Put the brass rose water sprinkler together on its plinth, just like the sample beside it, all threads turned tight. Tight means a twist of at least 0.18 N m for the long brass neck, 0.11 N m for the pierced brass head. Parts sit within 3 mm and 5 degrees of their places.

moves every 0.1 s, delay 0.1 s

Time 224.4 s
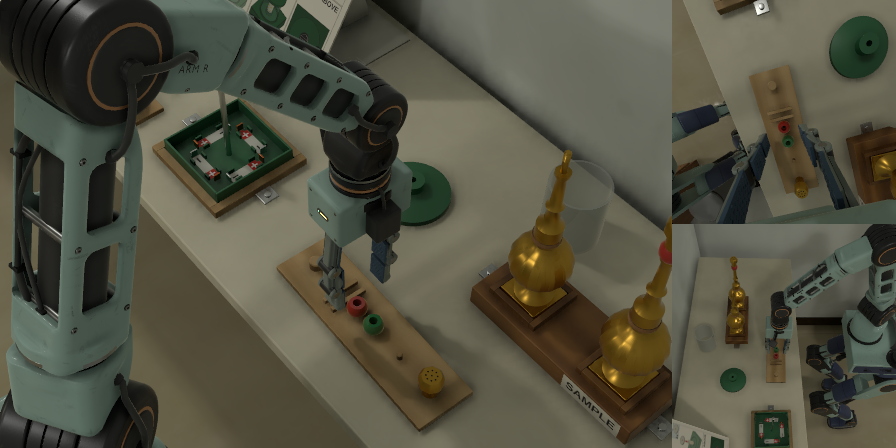C552 R501752428500600499580500560052e453622384

hold
hold
R501506500
R501513500
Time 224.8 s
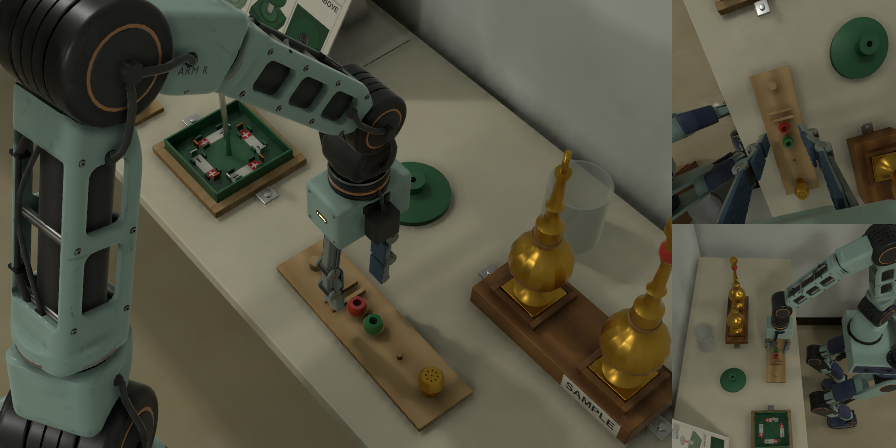C552 R501752428500600500580499560053e453622384

R501519499
R502520498
R502517498
R501512499
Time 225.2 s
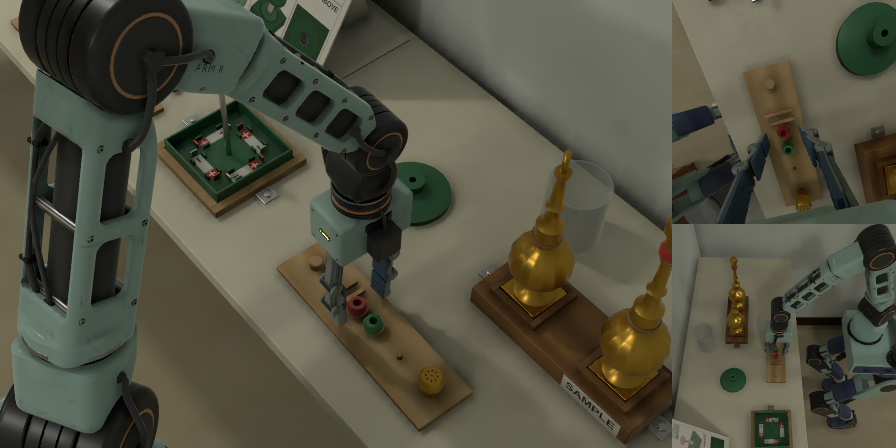C552 R501760427500600500580500560053e456624389

R500506500
R500502500
hold
R500500500500500500465
hold
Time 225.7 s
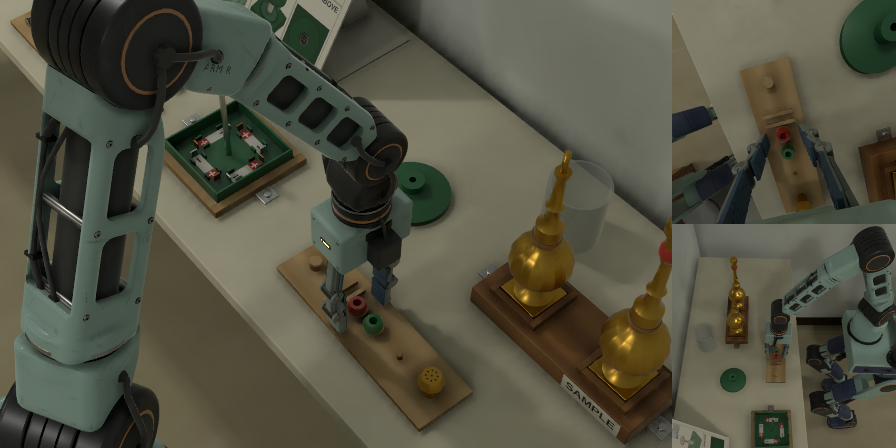C552 R501763427500600500580500560052e457626391

hold
hold
hold
hold
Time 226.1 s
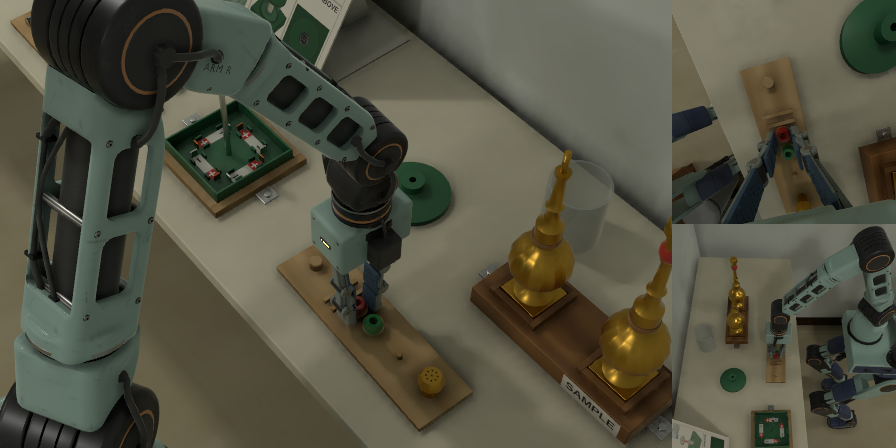C552 R501763427500600500580500560024e457626391

hold
R500500500500500500492
hold
hold
hold
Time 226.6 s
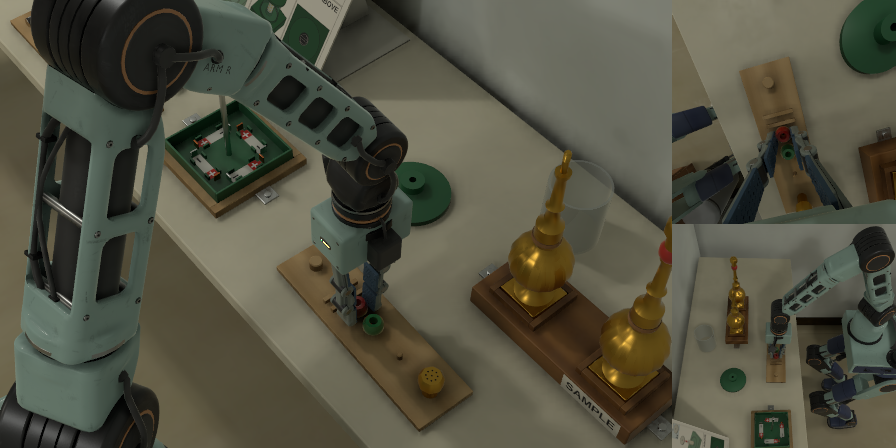C552 R501763427500600500580500560024e457626391

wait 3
R500502501
hold
hold
R500494501
R501484501
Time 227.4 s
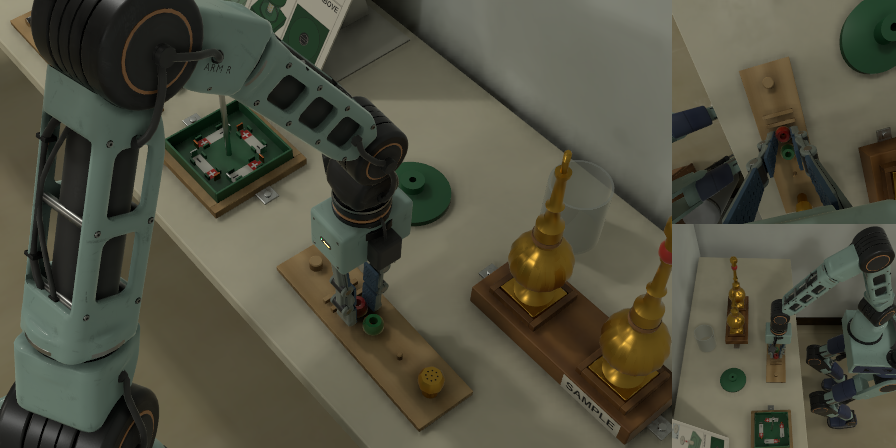C552 R501763427500600500580500560024e457626391

R504471500500497500500
R508461501500493500500
R516455502500487500500
R522455501499482501500
